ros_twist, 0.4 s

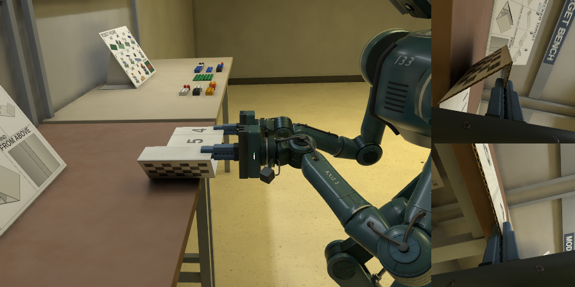R 566 -233 4, 100 0 0, 0 -1 100, 2. L 557 151 82, 100 0 0, 0 0 100, 2. Base. Camera 456 958 414, 9 -93 -36, -100 -8 -4

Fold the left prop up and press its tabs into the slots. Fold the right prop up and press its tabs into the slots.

right_twist: {linear: {x: 0.000, y: 0.000, z: 0.001}, angular: {x: 0.01, y: 0.00, z: 0.00}}
right_gripper: {position: 0.000}
left_twist: {linear: {x: 0.000, y: -0.108, z: 0.013}, angular: {x: 1.32, y: 0.01, z: 0.00}}
left_gripper: {position: 0.000}
cmd_vel: {linear: {x: 0.000, y: 0.000}, angular: {z: 0.000}}
